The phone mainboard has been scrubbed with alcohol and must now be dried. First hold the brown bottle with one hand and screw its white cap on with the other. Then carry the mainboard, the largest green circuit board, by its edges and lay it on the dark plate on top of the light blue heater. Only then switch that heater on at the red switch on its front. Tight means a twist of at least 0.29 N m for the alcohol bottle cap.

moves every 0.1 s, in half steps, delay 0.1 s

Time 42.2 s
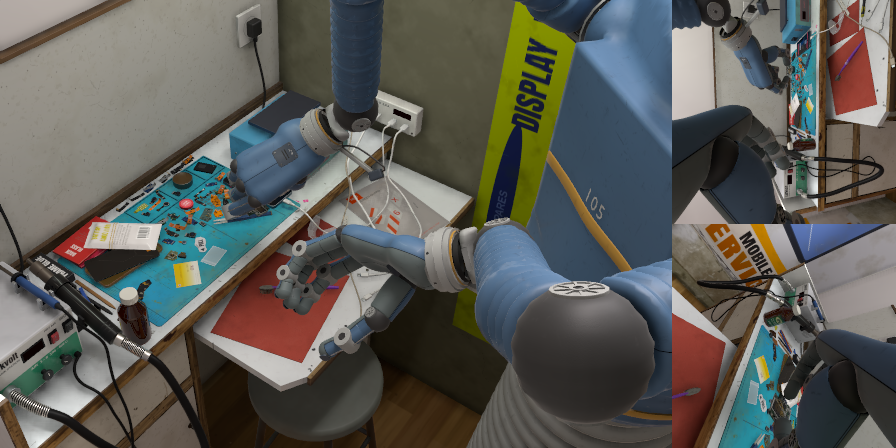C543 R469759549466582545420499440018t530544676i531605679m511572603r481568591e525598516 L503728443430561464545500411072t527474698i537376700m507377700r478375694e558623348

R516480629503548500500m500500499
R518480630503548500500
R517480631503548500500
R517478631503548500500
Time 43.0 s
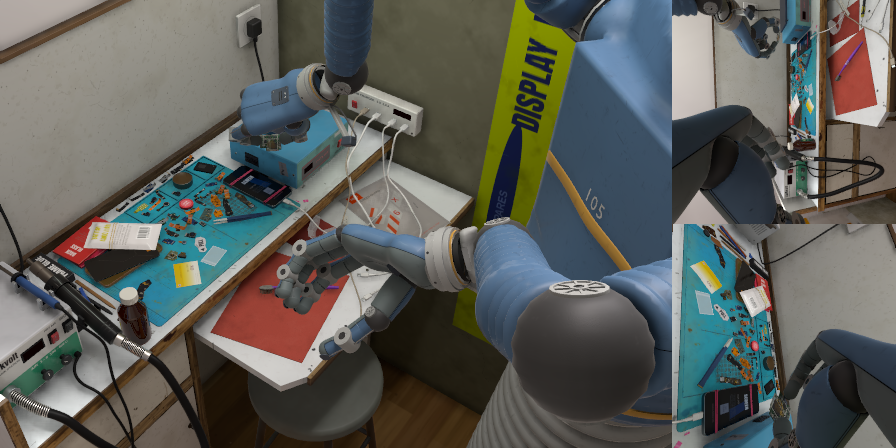C543 R475754596496583556400500493018t530544676i531605679m511572601r481569590e524594530 L503728443430561464545500411072t527474698i537376700m507377700r478375694e558623347

R515476632504546502500e486518518
R515476632504546502500
R515478632504544502500
R516486629503542500500
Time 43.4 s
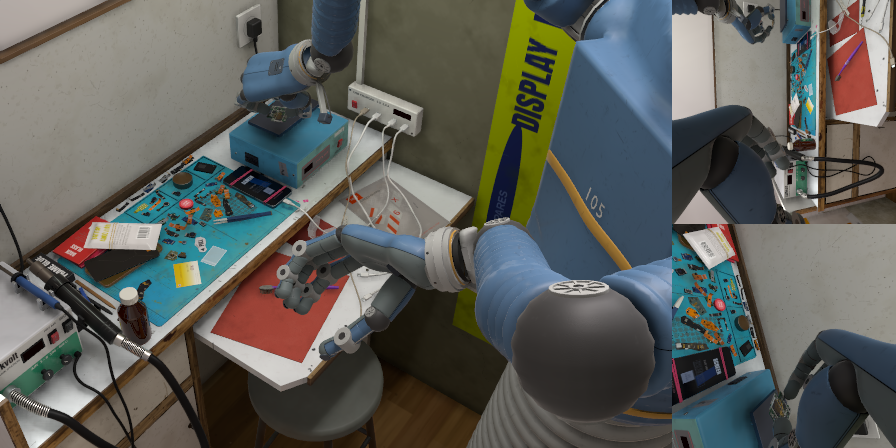C543 R479751620513583555402501521018t530544676i531605679m511572601r481569590e523595536 L503728443430561464545500411072t527474698i537376700m507377700r478375694e558623347

R515500620504538502500
R512528590504528502500
R507552556504516502500
R503562521504506502500
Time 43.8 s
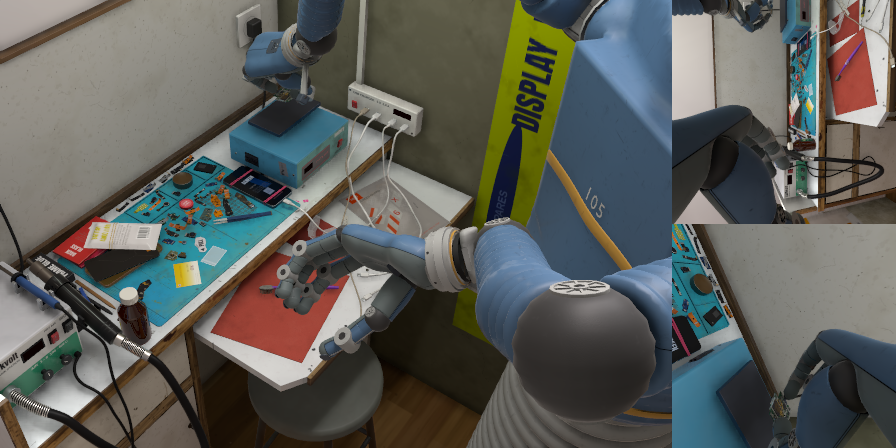C543 R481753639525583550409502542018t530544676i531605679m511572601r481569590e519601541 L503728443430561464545500411072t527474698i537376700m507377700r478375694e559623347

R504556507
R501540499
R503528497
R503516497
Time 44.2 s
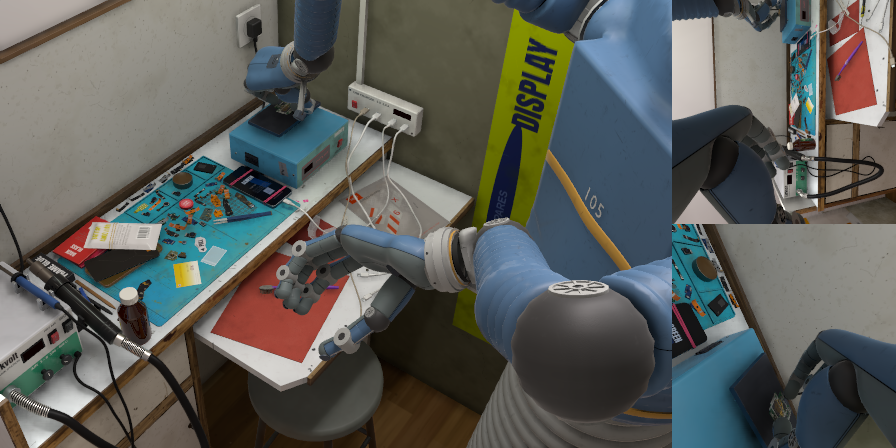C543 R481763641525582551410501544018t530544676i531605679m511572601r481569590e514612542 L503728443430561464545500411072t527474698i537376700m507377700r478375694e559623347

R501510499t499504499i500496499
R501504499t499502499i500497499m500500502r500499502
Rm500499504r500498503
Rm500499504r500498504
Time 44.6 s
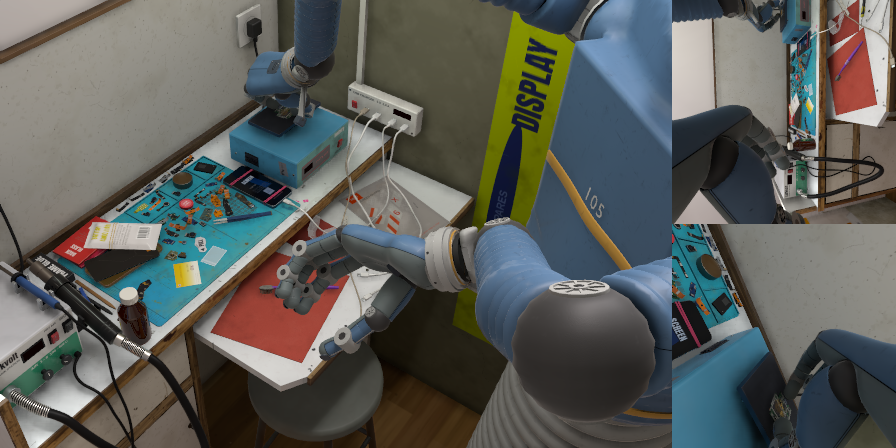C543 R481765641525582552410500543018t529544676i531605679m511572602r481568591e513615542 L503728443430561464545500411072t527474698i537376700m507377700r478375694e559623347

Rm500499503r500499503
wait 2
Rm500500502r500500501
R504494499
hold
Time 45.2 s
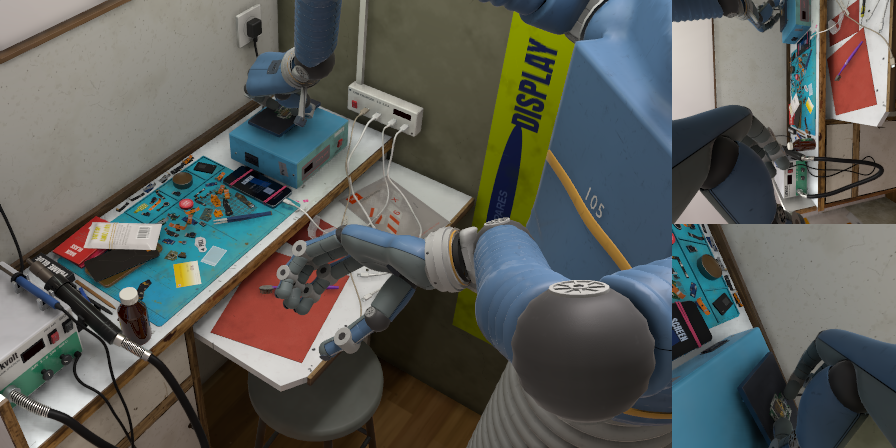C543 R481765641525582552410500543018t529544676i531605679m511570607r481567595e513615542 L503728443430561464545500411072t527474698i537376700m507377700r478375694e559623347

hold
Rt500501500i500499500
Rt500500501i500499500
R504492499t500498500i500502500
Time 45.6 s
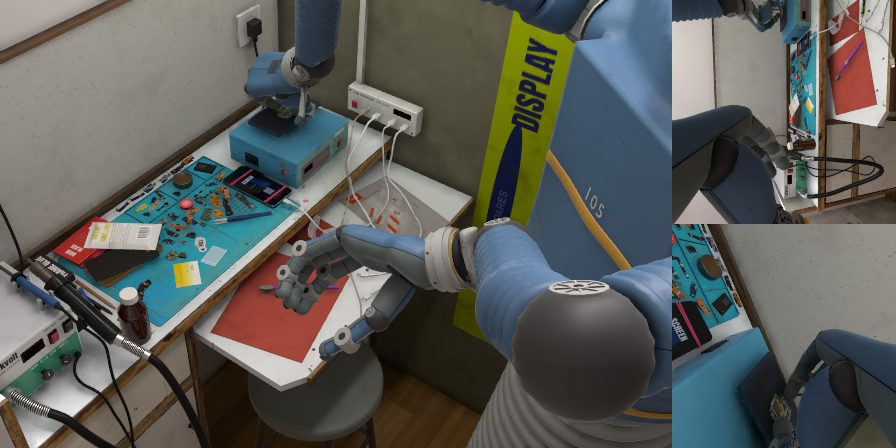C543 R481765641525582552410500543018t529544676i531605679m511571608r481567595e514615542 L503728443430561464545500411072t527474698i537376700m507377700r478375694e559623347

R504488499t500497500i500503500
R504480499t500494501i499508500m500500503r500499503
R501474499t500495500m500499507r500498507
R501462499m500499508r500498508
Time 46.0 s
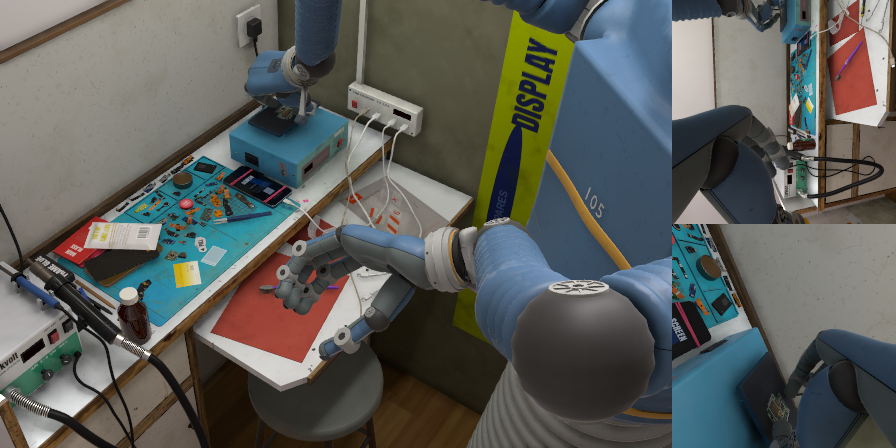C543 R482764641525582552410500543025t529540677i530610679m511570610r481566597e514613542 L503728443430561464545500411072t527474698i537376700m507377700r478375694e559623347

R506452497500502503500i500501500m500500507r500499507
R526450495500504511500m500501504
R550456492500508521500m500501503r500500502
R574472489499510531500r500500501
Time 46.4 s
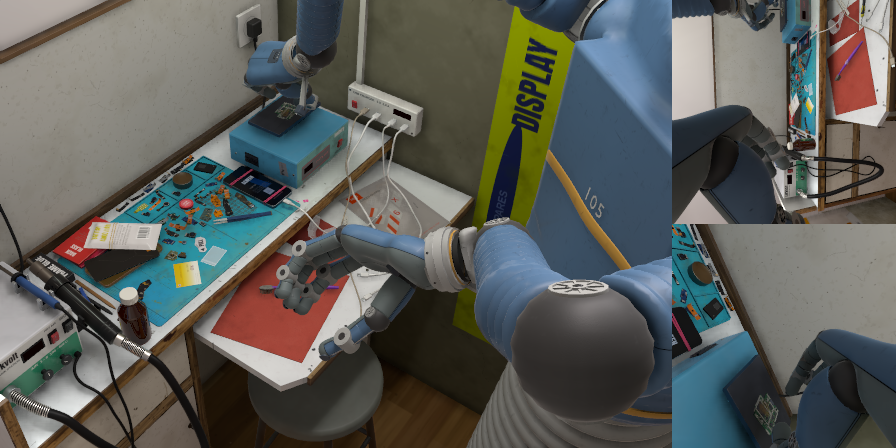C543 R482757640523582552410498544028t529538676i530613679m511570618r481565605e516607542 L502728443430561464546500411072t527474698i537376700m507377700r478375694e559623347

R586488487497512538500t500504500i500496500m500500501r500500501
R591500487497514541500t500502500i500498499
R591506484497516541500t500503500i500497499m500500496r500500497
R590508483497516541500t500498501m500499500r500500501
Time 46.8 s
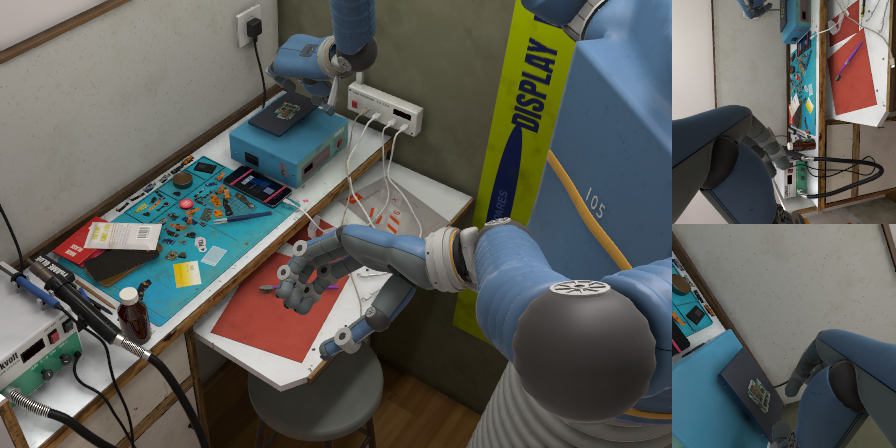C543 R496754638505587550417476550024t529540676i530610678m511570619r481565606e519602557 L503728443430561464545500411072t527474698i537376700m507377700r478375694e559623347

R590508483497516541500t501500500i500497499m500499500r500500499
R590510483497514541500t500502499i500499500m500500502r500500502
R587516485497514541500t500503499
R577530489497514541500
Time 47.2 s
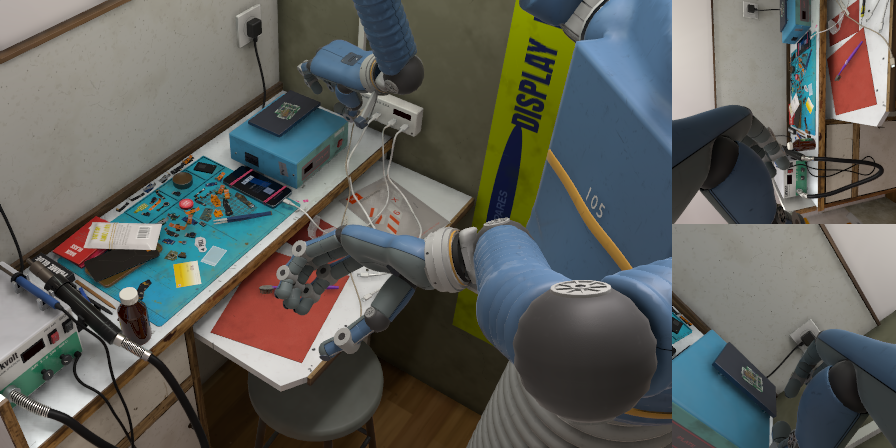C543 R508755635489587549428459556023t530540676i531608678m511570619r481565606e517610566 L503728443430561464545500411072t527474698i537376700m507377700r478375694e559623347

R561548493497514541500m500500501
R540564499497512535500
R521570502497510530500
R507562505498508521500
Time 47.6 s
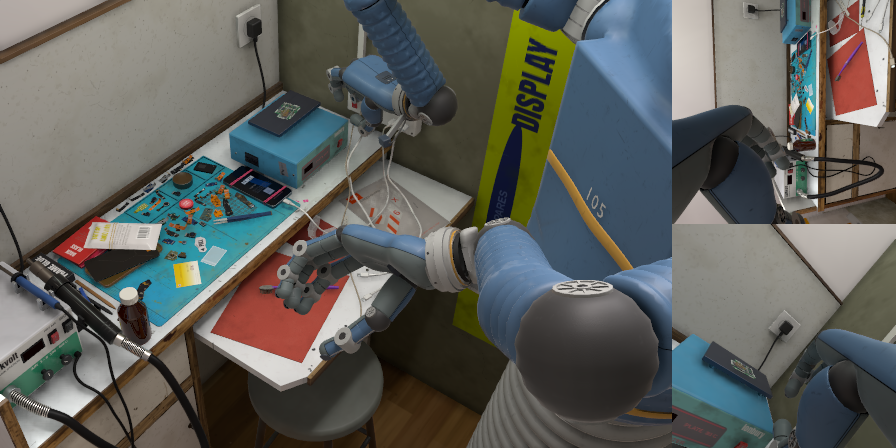C543 R518762633472582550445444562021t529542676i531608678m511570620r481565607e514633578 L503728443430561464545500411072t527474698i537376700m507377700r478375694e559623347

R504546502498504515500
R503524500497502508500
hold
hold
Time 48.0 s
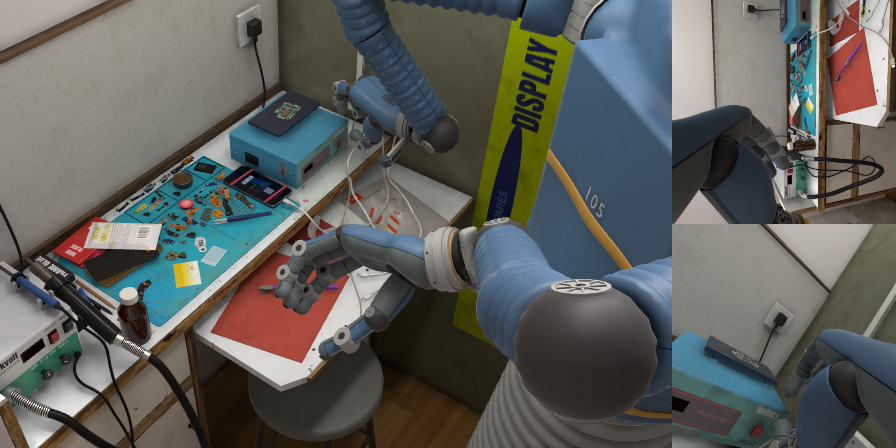C543 R518772634464579550455438564021t529542676i531608678m511570620r481565607e514649582 L503728443430562464545500411072t527474698i537376700m507377700r478375694e559623347

hold
hold
hold
hold
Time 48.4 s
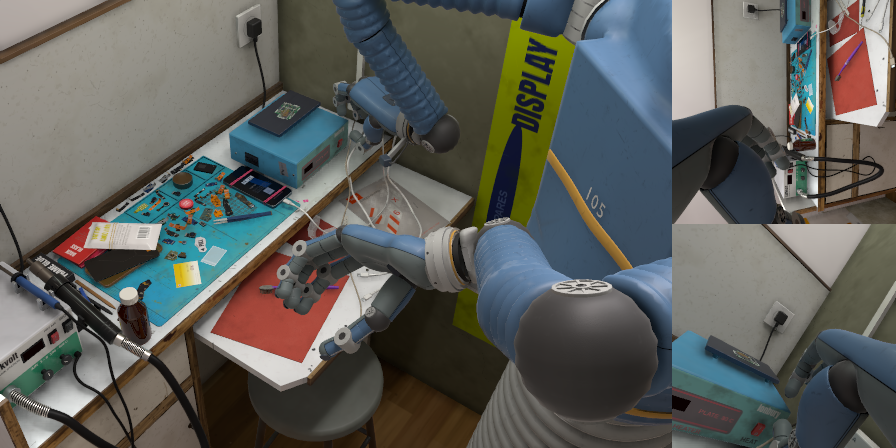C543 R518772634464579549454439565021t529542676i531608678m511570620r481565607e514648583 L503728443430561464545500411072t527474698i537376700m507377700r478375694e559623347

R501498499
hold
hold
R503496497
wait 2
R499502501497500497500
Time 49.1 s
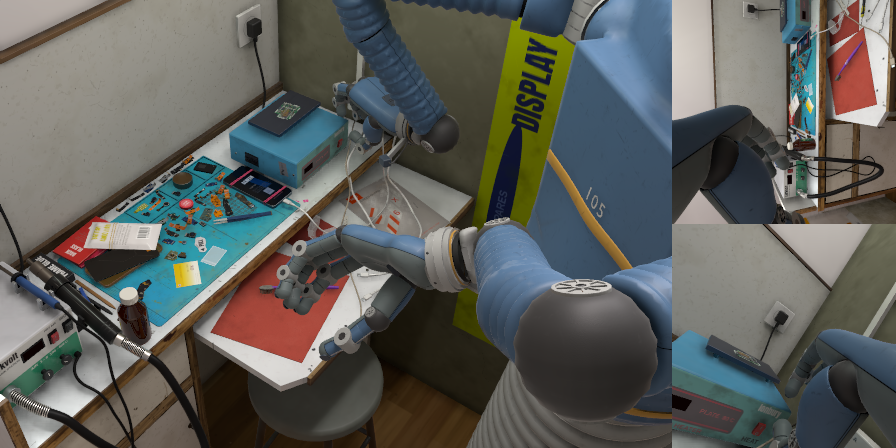C543 R518772634465579549454439565021t529542676i531608678m511570620r481565607e514648582 L503728443430561464545500411072t527474698i537376700m507377700r478375694e559623347

R494510505493500495500
R491514508492502494500
R494516508492506494500
R498518504496514496500
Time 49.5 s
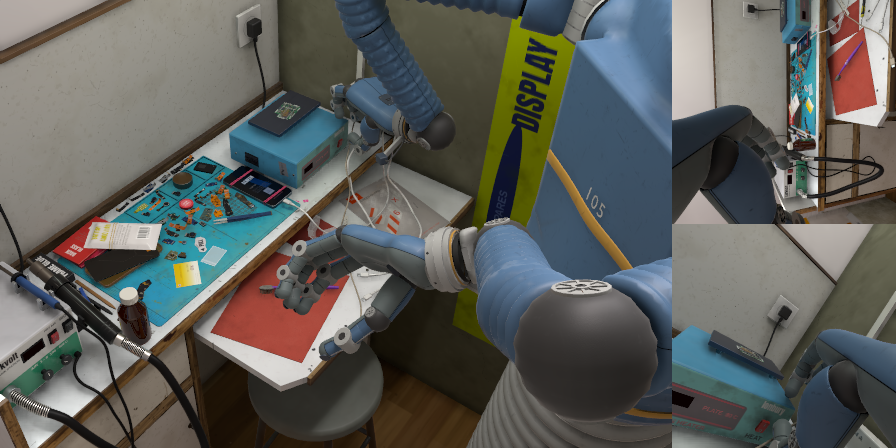C543 R516775635468583546453444568021t529542676i531608678m511570620r481565607e515646584 L503728443430561464545500411072t527474698i537376700m507377700r478375694e559623347

R506522500500522500500
R510526496503528500500i500500501
R513534496504530502500e501526507
R510532502501532499500
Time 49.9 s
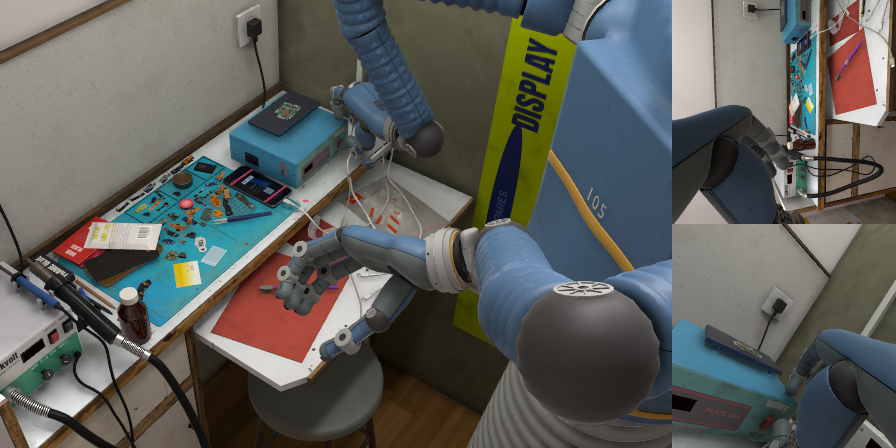C543 R516777635472581551462442572023t529542676i531612677m511570620r481565607e515646584 L503728442430561464546500411072t527474698i537376700m507377700r478375694e559623347

R507530507497534497500i500494502
R504526513492534494500
R502524514489532494500i499490503
R502524517485528492500i499491503
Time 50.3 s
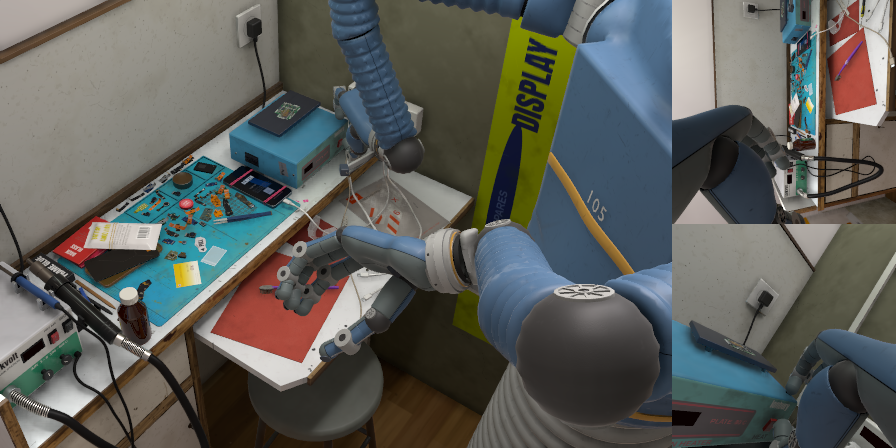C543 R516777635482579558479439577023t529542676i531612676m511570620r481565607e515645585 L503728442430561464545500411072t527474698i537376700m507377700r478375694e558623348

R503526519483524494500t501500501i500491504
R506526519480522493500t502505499i500496501m500500499r500500499
R508528517479518495500i500499501m500500496r500500497
R509528516479514495500t502506499m500500495r500500496
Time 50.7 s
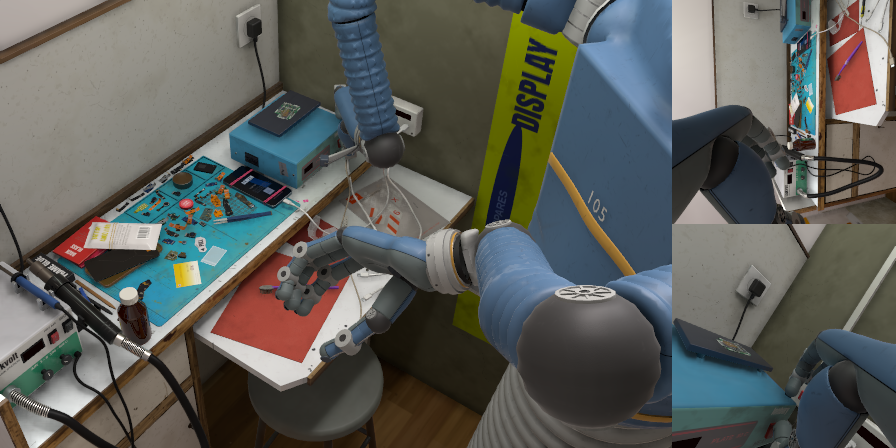C543 R515776636490582556488443582023t528541676i531609675m511570619r481565606e517640588 L503728442430561464545500411072t527474698i537376700m507377700r478375694e558623348

R512522516482510495500m500500496r500501496
R518512511486504494500m500500497r500501497
R525500504490498495500
R527484494497492497500
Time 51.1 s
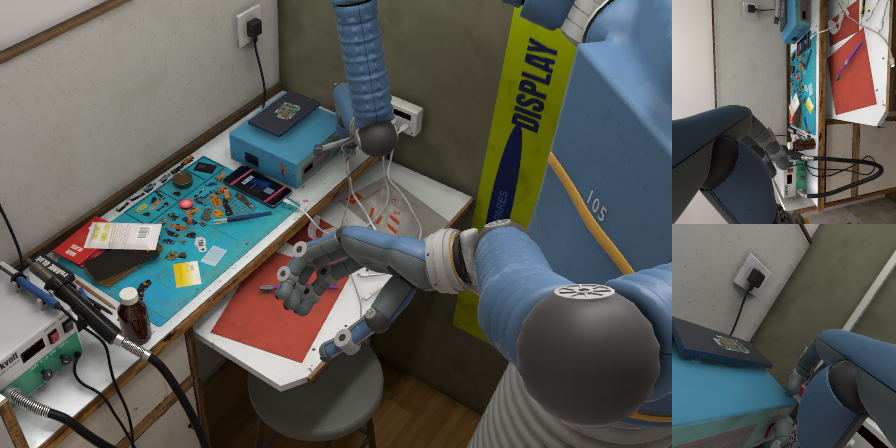C543 R516776636493586550489450586019t529544676i532609673m511570614r481566601e520634593 L503728442430561464545500411072t527474698i537376700m507377700r478375694e559623348

R530468486504488499500t500501500
R525450480513484502500t499498503i499501504m500500501r500499501
R522434474520482504500t496492509i498505508m500500504r500499503
R522426474524480505500t498487510i497508510m500500506r500499505 L505498493
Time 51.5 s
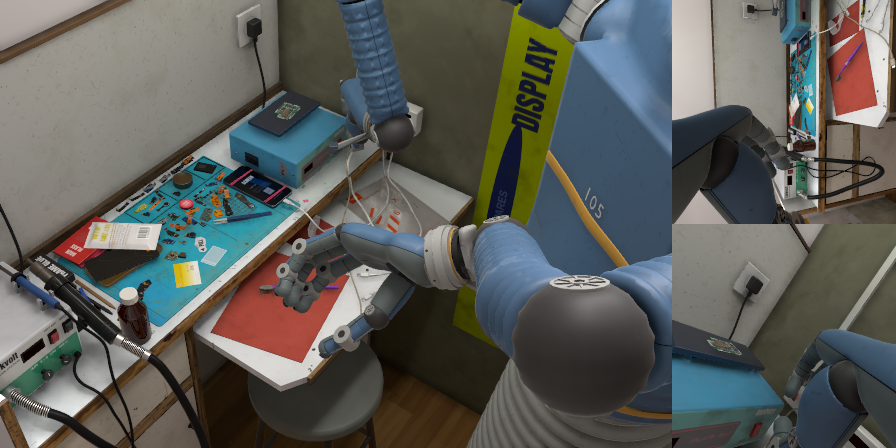C543 R520769634488584553481446582021t529543679i530611681m511570615r482565602e519631589 L503728443430561464545500411072t527474698i537376700m507377700r478375694e559623347

R521426475524478505500t499486508i498507508e479510457 L503498494
R518432484521480505500t500489505e485510465 L503498500
R515442489518482505500t498497500e486512467
R512456495514488506500t498501499e485512460
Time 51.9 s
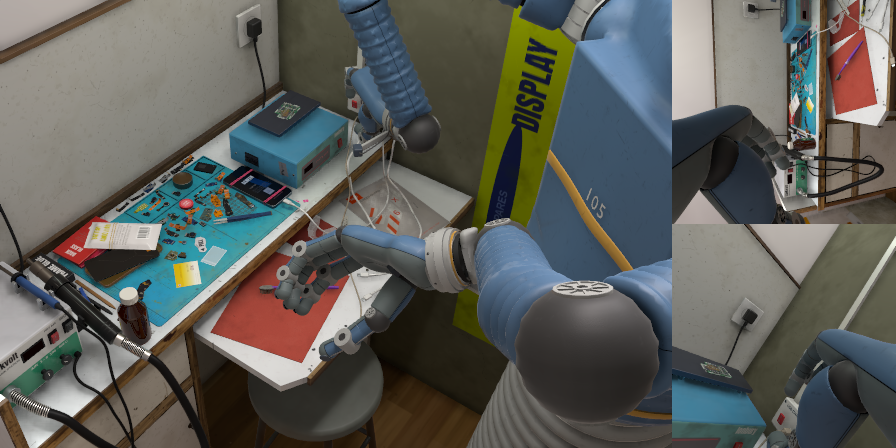C543 R522758631479577560474437573039t527529688i528618689m511570619r482564606e516632584 L503727442430561464546500411072t527474698i537376700m507377700r478375694e559623347

R509466495510492505500t499504498e486508458 L503498500
R504478496t502501500e490502466
Re494502481
R503494500503500500500
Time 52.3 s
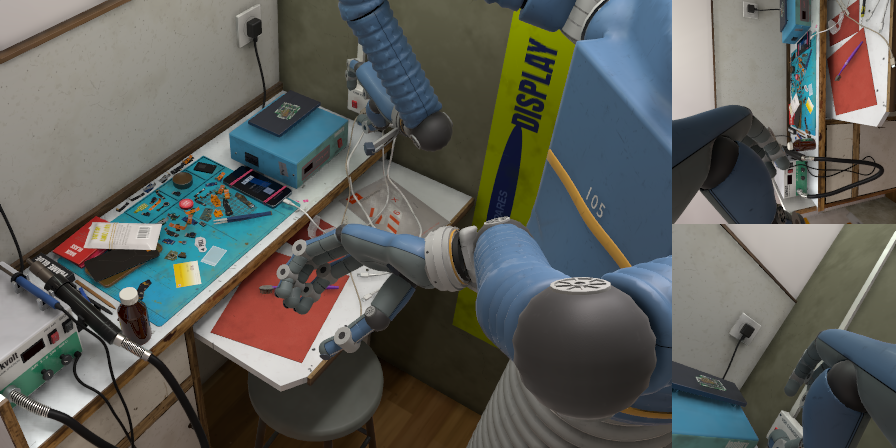C543 R523753630474574562472433568036t527532687i528618689m511570619r482564606e514633578 L503728443430561464546500411072t527474698i537376700m507377700r478375694e558623347

R503496500
hold
hold
hold
hold
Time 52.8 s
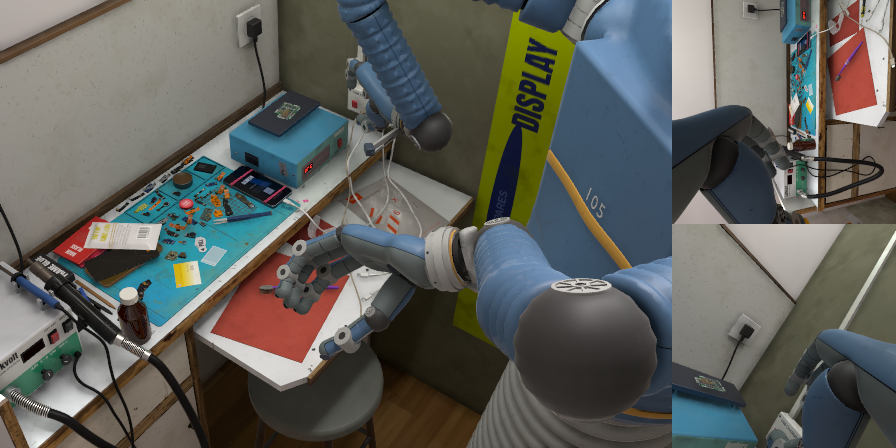C543 R523753630474573563472432568036t528532687i528618689m511570619r482564606e514633577 L503728443430561464545500411072t527474698i537376700m507377700r478375694e559623347

hold
hold
hold
hold
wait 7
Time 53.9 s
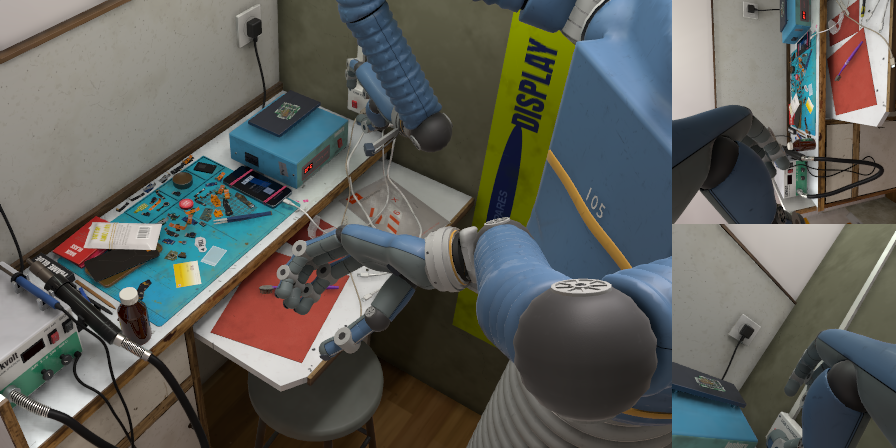C543 R523753630474573563472432568036t528532687i528618689m511570619r482564606e514633577 L503728443430561464545500411072t527474698i537376700m507377700r478375694e559623347

done
